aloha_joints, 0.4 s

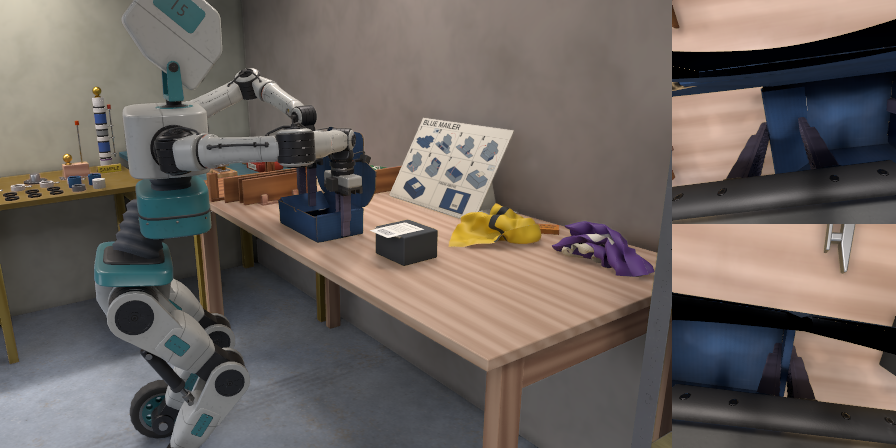R joints 96 40 -99 95 -86 84 -138, 489 -191 20, 0 0 -100, 22 -98 0, 9. L joints 114 11 -114 91 -65 73 -95, 441 14 65, 0 0 -100, 24 -97 0, 48. Torso joints 240. Base. Camera -41 -1755 536, 30 91 -29, 95 -31 -2
[1.998, 0.189, -1.981, 1.595, -1.140, 1.268, -1.652, 0.37, 1.671, 0.690, -1.730, 1.655, -1.501, 1.471, -2.405, 0.07, 0.240, 0.000, 0.000, 0.000]

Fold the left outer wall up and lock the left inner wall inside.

[1.947, 0.216, -2.026, 1.640, -1.201, 1.204, -1.637, 0.14, 1.671, 0.690, -1.730, 1.658, -1.505, 1.465, -2.410, 0.26, 0.240, 0.000, 0.000, 0.000]
